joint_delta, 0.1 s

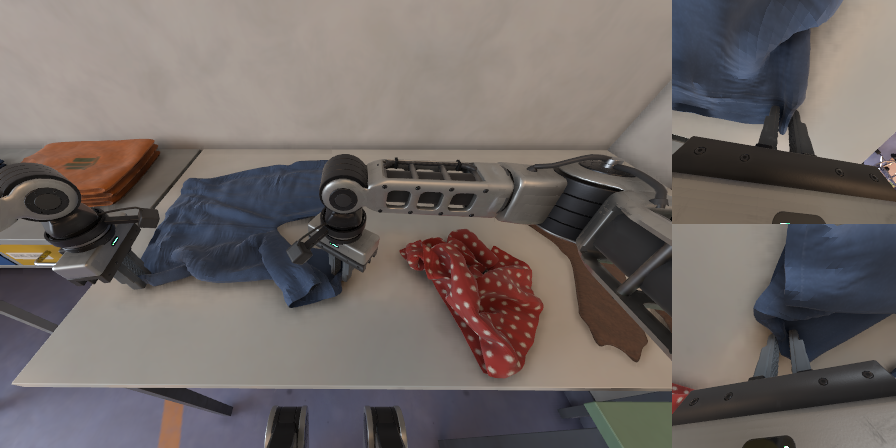R joints 78 18 -89 105 79 -90 -58, 370 -10 815, 0 0 -100, 58 82 0, 16. L joints 97 83 -109 116 85 -78 -48, 354 377 816, 1 0 -100, -99 -15 -1, 14. Torso joints 331. Base. Head 0 46. Camera 120 0 1205, 70 0 -72, 0 -100 0

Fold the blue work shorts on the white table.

R499500499500499501500499 L498498498498501500499499 B500500500
